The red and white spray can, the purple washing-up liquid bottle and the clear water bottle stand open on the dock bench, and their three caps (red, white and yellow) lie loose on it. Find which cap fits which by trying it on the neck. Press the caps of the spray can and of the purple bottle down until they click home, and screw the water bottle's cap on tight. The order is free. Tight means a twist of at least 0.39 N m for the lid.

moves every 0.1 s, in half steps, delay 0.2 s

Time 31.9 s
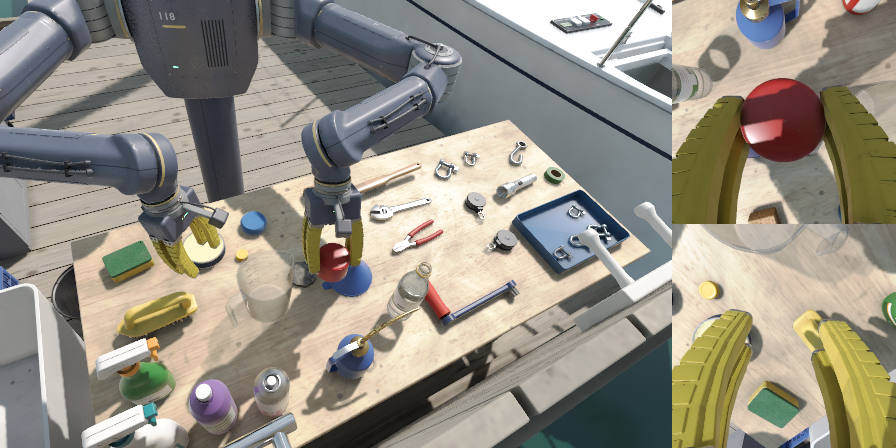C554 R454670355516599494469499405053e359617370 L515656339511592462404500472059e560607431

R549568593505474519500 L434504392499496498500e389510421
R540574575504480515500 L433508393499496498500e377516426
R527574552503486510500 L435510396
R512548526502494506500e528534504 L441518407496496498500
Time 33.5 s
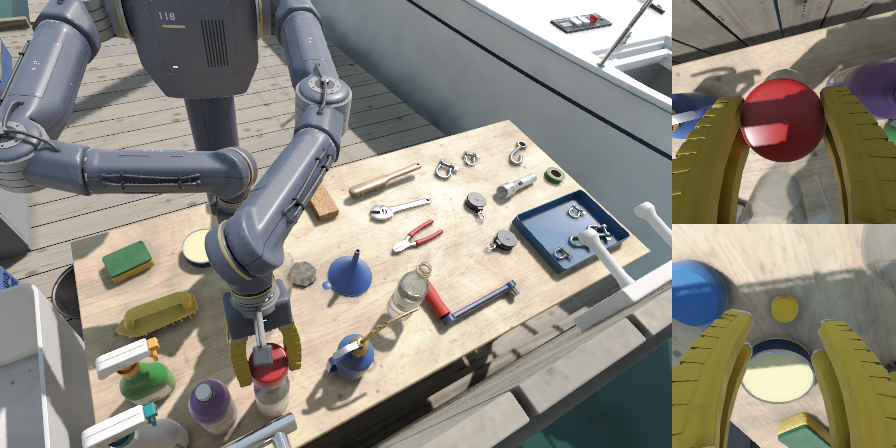C554 R466698378500600500490500400053e380630371 L493665295514592462406500466059e504614402

R501548502 L502542499
R499532498500498500460 L499530498
R500516500499498498460 L499524498
R501506502499500498460 L500530497
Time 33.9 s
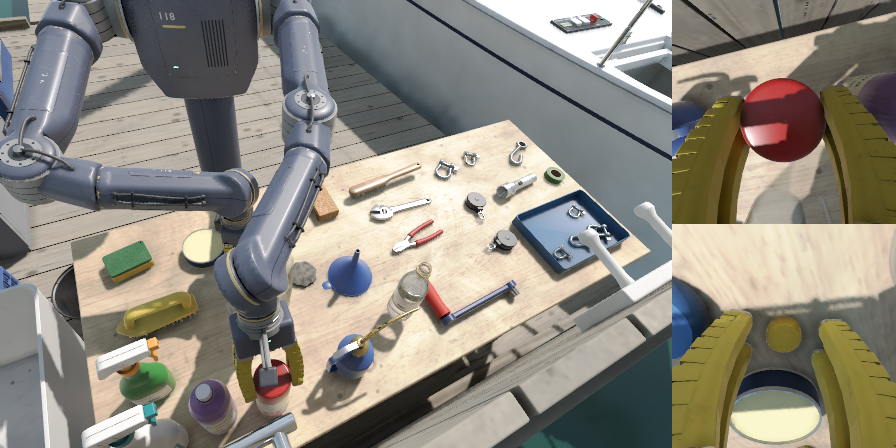C554 R466709378500600500490500400053e381637372 L493674294514591462406500466059e501619401

L499530498
R500500497500500500464 L499528498
L499520498
L498510501
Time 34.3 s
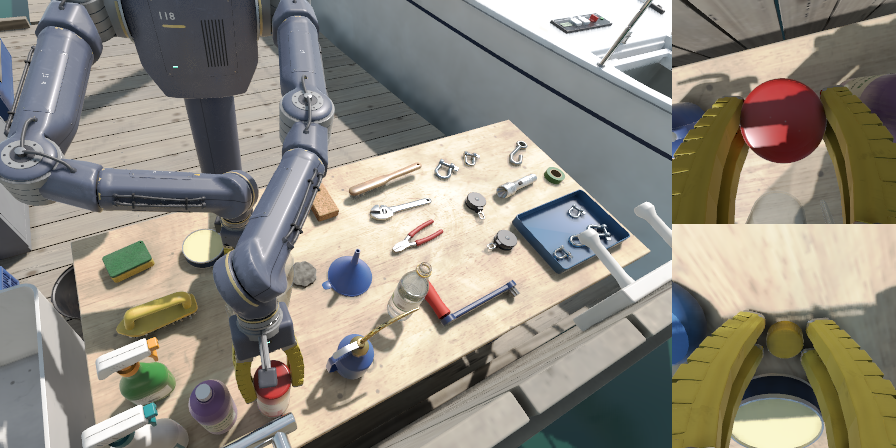C554 R466710378500600500491500400021e381638372 L494674294515591462406501466059e500620401

L498498501
L498488501
L498486501
hold
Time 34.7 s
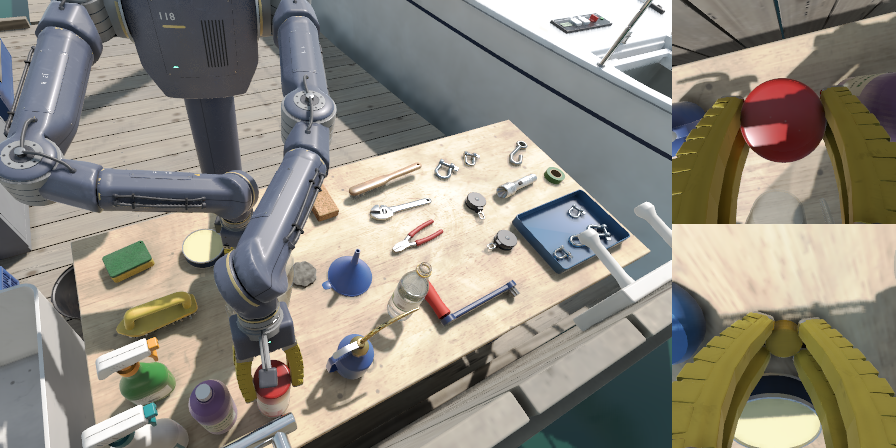C554 R466710378500600500491500400018e381638372 L493673294514592462406500466059e501619401

L500496500
hold
hold
hold
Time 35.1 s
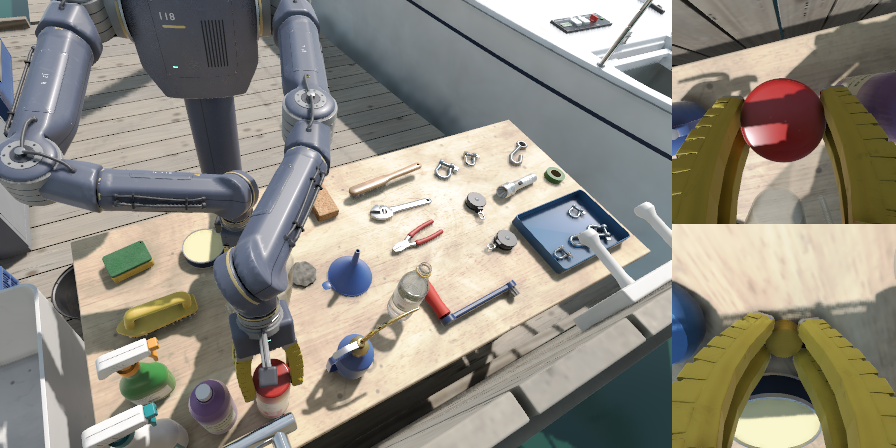C554 R466710378500600500491500400018e381638372 L493672294514591462406500466059e501619401

L500504500
L500512500500500500518
L500510500
hold
hold
